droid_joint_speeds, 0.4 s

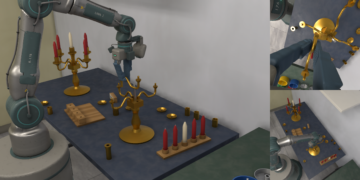R joints 9 9 106 0 65 76, 481 -71 328, -2 1 -100, 100 8 -2, 9. Torso joints 125. Base. Camera -338 -1149 841, 58 72 -39, 77 -64 -5

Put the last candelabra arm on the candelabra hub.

[0.05, 0.41, -0.23, -0.01, -0.18, 0.19, 1.00, 0.000, 0.000, 0.000, 0.000]
